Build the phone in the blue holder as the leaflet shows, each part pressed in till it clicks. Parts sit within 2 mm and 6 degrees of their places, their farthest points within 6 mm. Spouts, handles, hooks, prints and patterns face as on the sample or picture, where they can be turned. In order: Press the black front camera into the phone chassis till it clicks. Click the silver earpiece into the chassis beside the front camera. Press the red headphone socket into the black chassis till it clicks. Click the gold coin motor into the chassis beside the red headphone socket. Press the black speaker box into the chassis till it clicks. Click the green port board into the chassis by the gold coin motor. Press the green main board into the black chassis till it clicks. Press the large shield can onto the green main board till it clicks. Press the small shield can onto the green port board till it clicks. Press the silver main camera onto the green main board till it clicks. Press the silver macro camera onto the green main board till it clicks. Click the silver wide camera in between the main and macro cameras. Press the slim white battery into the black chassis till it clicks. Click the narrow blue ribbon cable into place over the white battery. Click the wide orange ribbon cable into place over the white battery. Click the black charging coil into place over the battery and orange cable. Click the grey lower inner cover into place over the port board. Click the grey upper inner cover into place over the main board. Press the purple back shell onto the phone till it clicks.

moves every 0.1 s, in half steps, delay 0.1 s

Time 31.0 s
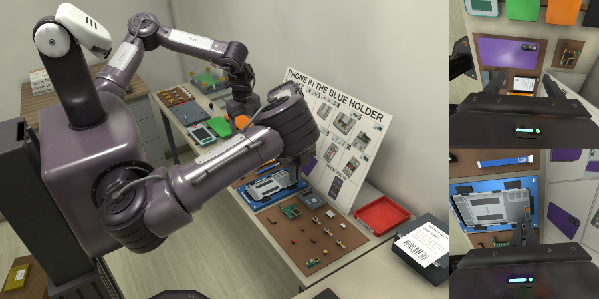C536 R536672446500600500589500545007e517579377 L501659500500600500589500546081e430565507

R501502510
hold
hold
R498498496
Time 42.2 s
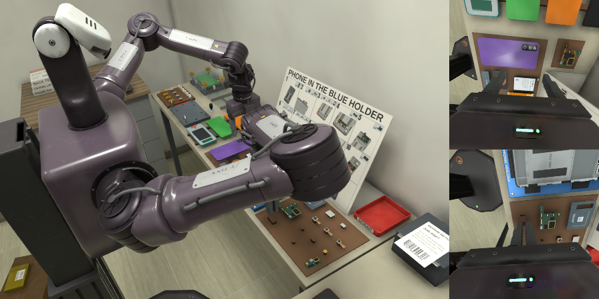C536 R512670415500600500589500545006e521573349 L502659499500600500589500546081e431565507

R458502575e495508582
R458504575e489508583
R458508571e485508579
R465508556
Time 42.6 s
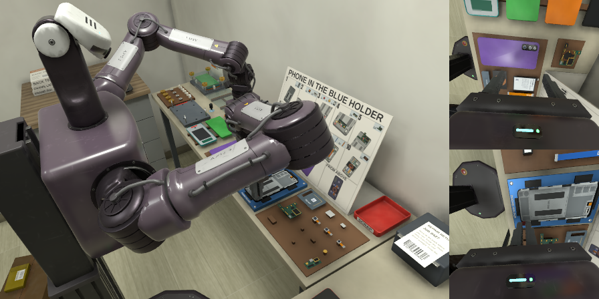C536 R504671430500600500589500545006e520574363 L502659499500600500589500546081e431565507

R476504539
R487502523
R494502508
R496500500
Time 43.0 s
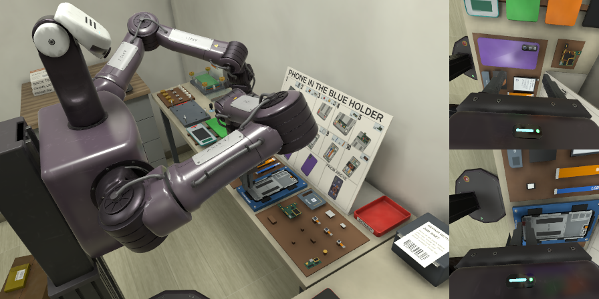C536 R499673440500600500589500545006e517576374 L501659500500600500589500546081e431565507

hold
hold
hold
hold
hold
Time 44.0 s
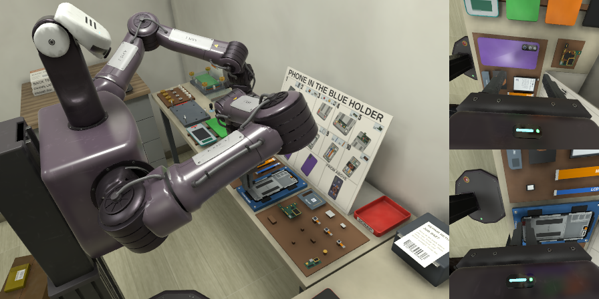C536 R499673440500600500589500545006e517576374 L501659499500600500589500546081e431565507

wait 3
R500504498
R500510498
R500510498
R500508498
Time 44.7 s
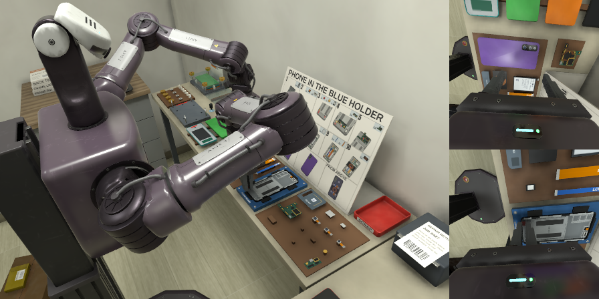C536 R499674440500600500589500545006e517576374 L501659499500600500589500546081e431565507

R498506498
R498502498500500500505
hold
hold
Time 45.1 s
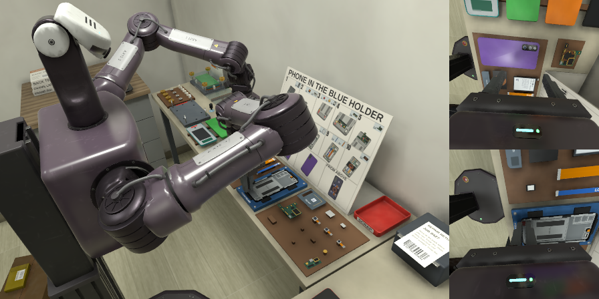C536 R499675440500600500589500545006e517577375 L501659499500600500589500546081e431565507

hold
hold
R500498498
R500494498
R508494502
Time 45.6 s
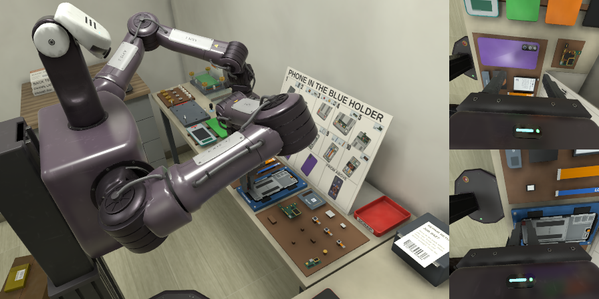C536 R499675440500600500589500545011e517577375 L501659499500600500589500546081e431565507

R514496505
R512500503
R504504500
R498510498
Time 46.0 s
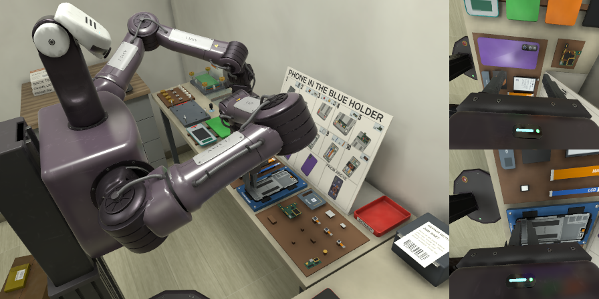C536 R501675442500600500589500545011e517577375 L501659500500600500589500546081e431565507

R498516498
R498522496
R498528496
hold
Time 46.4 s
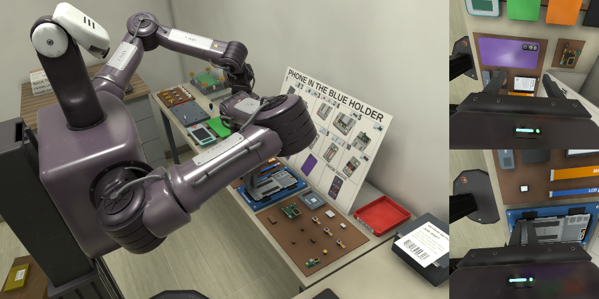C536 R501676442500600500589500545011e517578375 L501659499500600500589500546081e431565507

R498526496
hold
hold
R498512496
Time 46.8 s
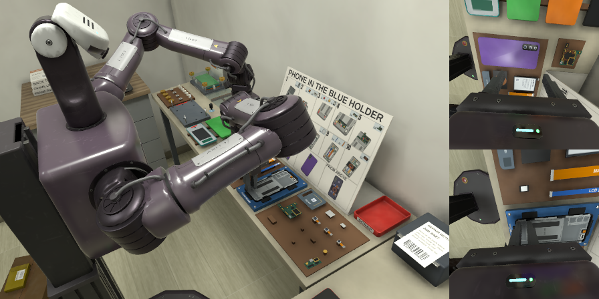C536 R501676442500600500589500545011e518578375 L501659499500600500589500545081e431565507

R498498496
R498490496
R500484494502500498505
R509484479e503484480
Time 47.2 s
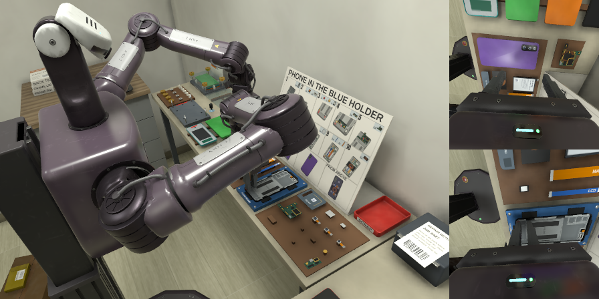C536 R501675442500600500589500546011e517578375 L502660500499600500589501546081e431565507

R522488461500500500500
R536490440
R550490425
R555490419
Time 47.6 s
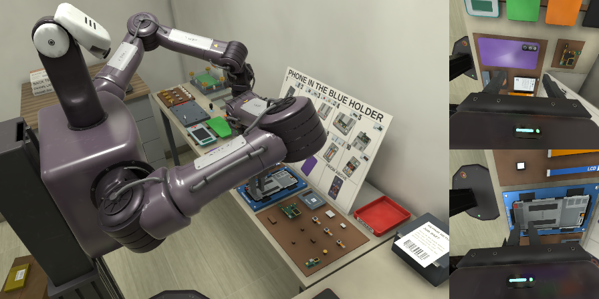C536 R508672432500600500589500545017e519575367 L501659500500600500589500546081e431565507

R553492419e507492421
R551496419e503492422
R553496419e499498422
R553498419e495502424
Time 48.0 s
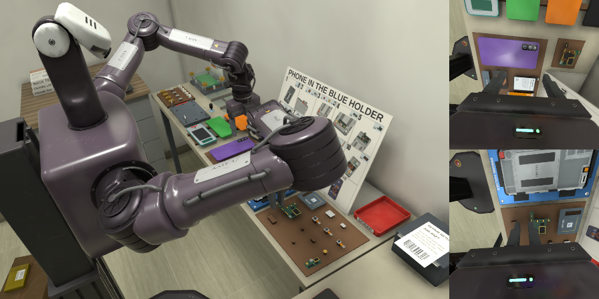C536 R521671412500600500589500545017e521573343 L501659499500600500589500546081e431565507

R553500419e492504430
R553502419
R553502421
R553504419
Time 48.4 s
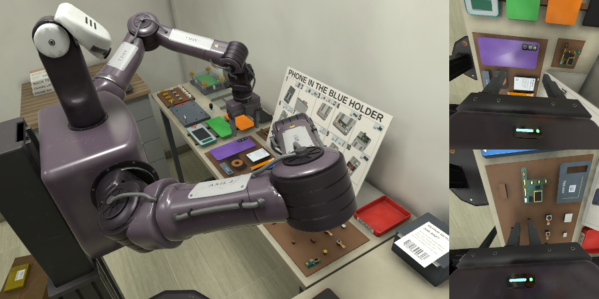C536 R534671394500600500589500546017e519575326 L502659499500600500589500546081e431565507

R552506423
R540506437e488506465
R527506454
R517502475
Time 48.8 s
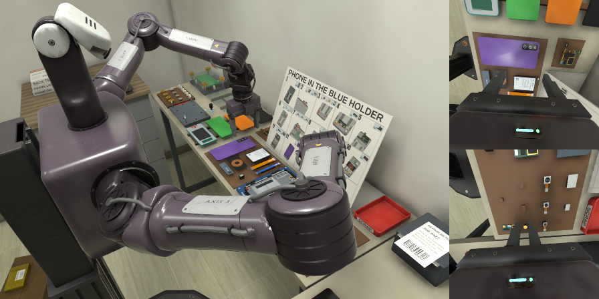C536 R543673380500600500589500546017e515577316 L502659499500600500589500546081e431565507

R507500488
hold
hold
hold
hold
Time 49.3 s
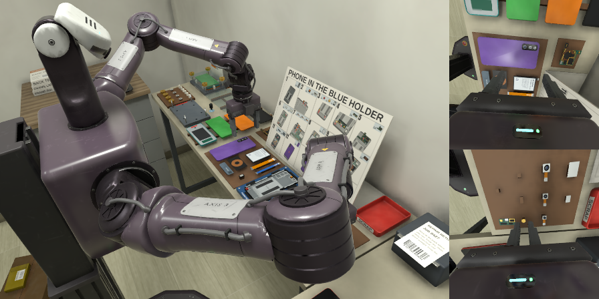C536 R544673379500600500589500545017e515577316 L502659499500600500589500546081e431565507

hold
R496498502
R494498502
hold
hold
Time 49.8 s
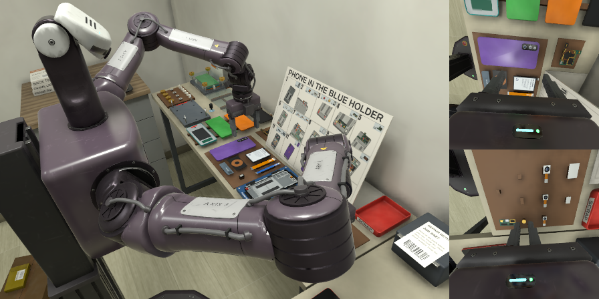C536 R544673379500600500589500546017e515577316 L502659499500600500589500546081e431565507

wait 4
R500508498
R500516498
R498516498
R498510500
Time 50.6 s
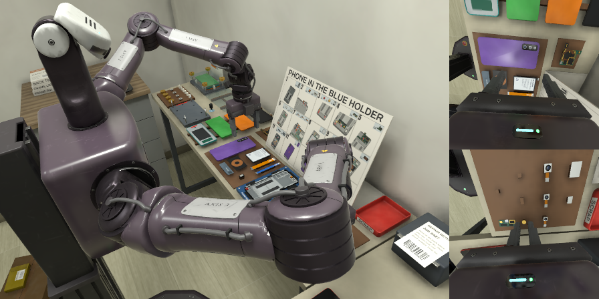C536 R544675379500600500589500545017e516578316 L502659499500600500589500546081e431565507

R498506500
R498502500
hold
R498500500500500500492
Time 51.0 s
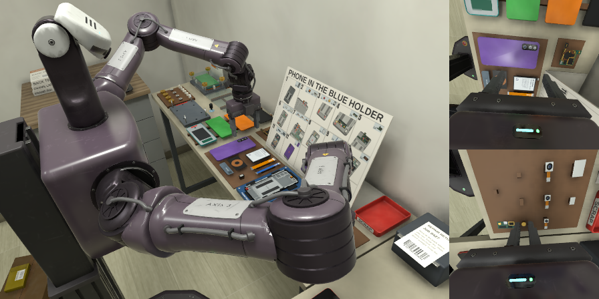C536 R544677379500600500589500546017e516579316 L502659499500600500589500546081e431565507

hold
hold
hold
hold
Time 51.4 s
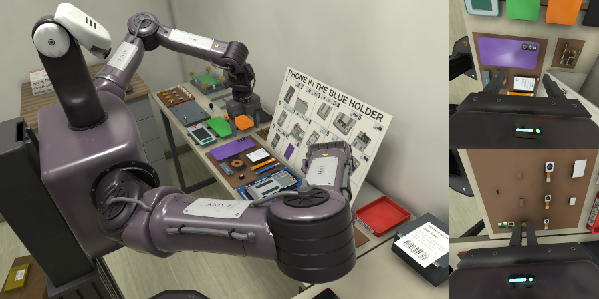C536 R544677379500600500589500546009e516579316 L502659499500600500589500546081e431565507

hold
R498486498
R496478502
R485482517
R472488536
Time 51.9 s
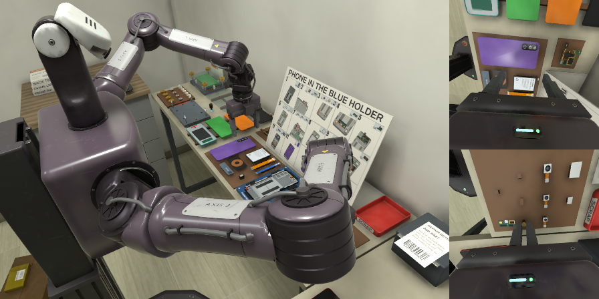C536 R543674380500600500589500546009e516578317 L502659499500600500589500546081e431565507

R459488557e515486545
R448488573e518482561
R443488582e518486567
R443490580e516492571
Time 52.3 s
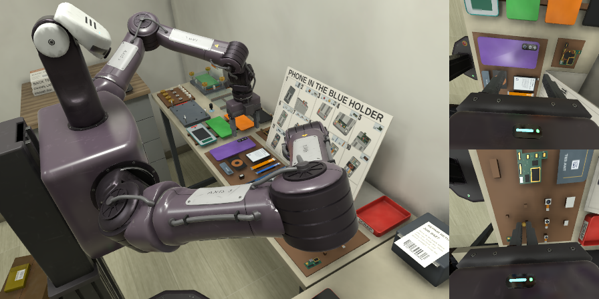C536 R534672393500600500589500546009e518575324 L502659499500600500589500546081e431565507

R443492580e515496575
R443494580e511496578
R445496579e507496580
R445500579e503500582
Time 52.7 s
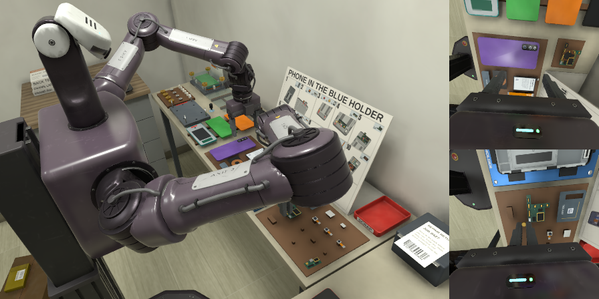C536 R521670413500600500589500545009e521573345 L502659499500600500589500546081e431565507

R443502578e499504584
R445502577e495506582
R445504577e489508585
R446506575e485512583
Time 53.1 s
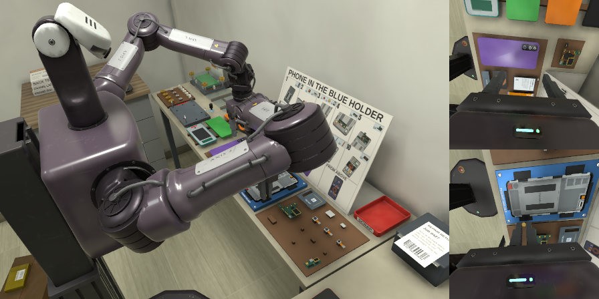C536 R509671431500600499589500545009e520574363 L501659499500600500589500546081e431565507

R456508561e486512565
R469506544e487508547
R481502523
R490500509
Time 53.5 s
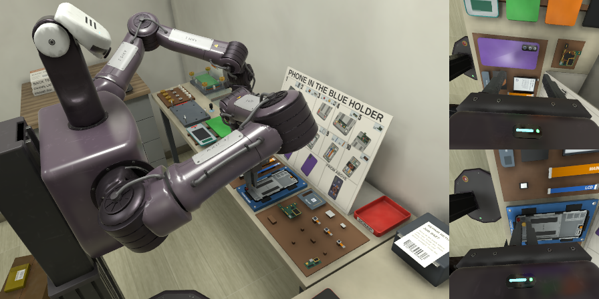C536 R501673442500600499589500546009e517575375 L501659500500600500589500546081e431565507

hold
hold
R500498498
hold
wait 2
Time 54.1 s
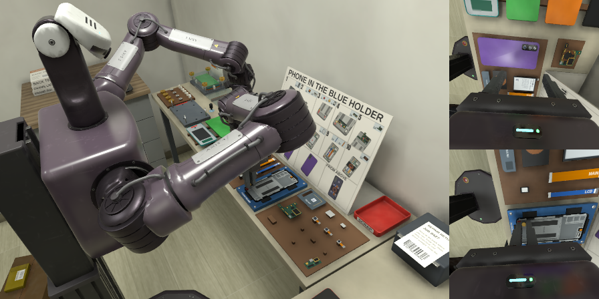C536 R501673442500600500589500545009e517576375 L501659499500600500589500546081e431565507

hold
hold
R500498494
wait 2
R500500498
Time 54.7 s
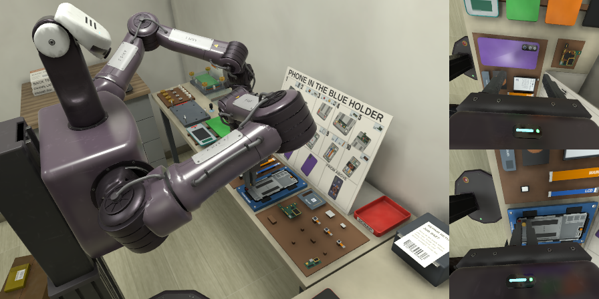C536 R501673442500600500589500546009e517575375 L501659499500600500589500546081e431565507

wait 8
R500502498
R498506498
R498508498
R500508498
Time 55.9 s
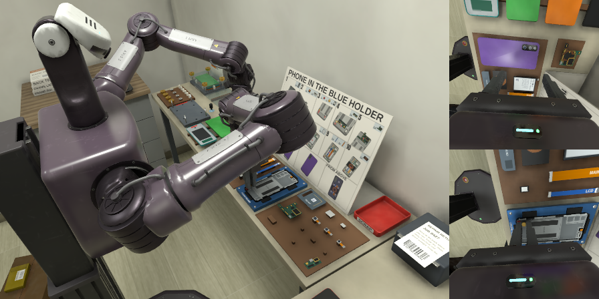C536 R501674442500600500589500546009e517576375 L501659499500600500589500546081e431565507

R500506498
R498502496502500500505
R498500496
hold
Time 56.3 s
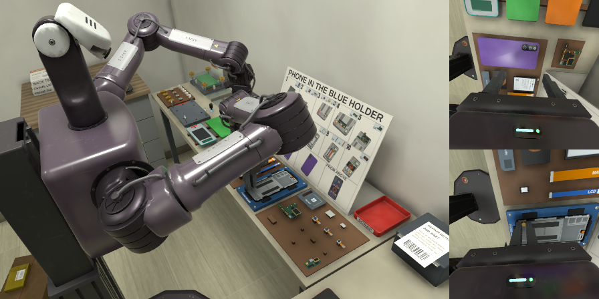C536 R501675442500600500589500546009e517577375 L501659500500600500589500546081e431565507

hold
hold
R500496498
R500494498
R508494500
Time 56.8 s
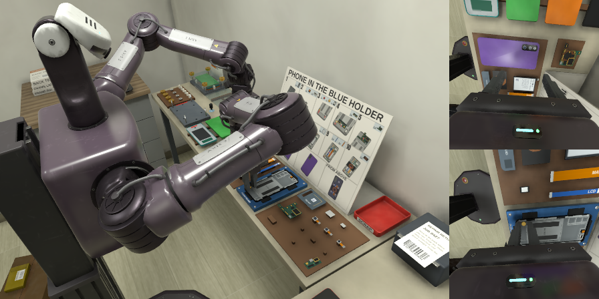C536 R501675442500600500589500546014e517577375 L501659500500600500589500546081e431565507

R516496503
R512500501
R502506498
R500510498
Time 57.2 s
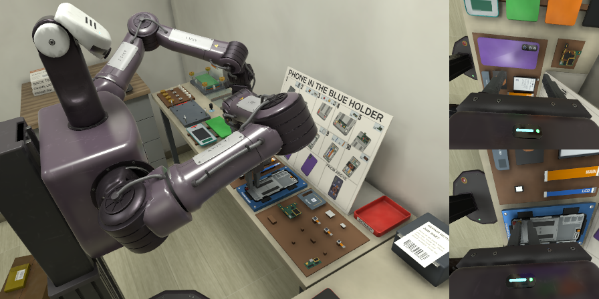C536 R504675443500600500589500546014e517577375 L501659500500600500589500546081e431565507

R500514498
R500520498
R500526498
hold
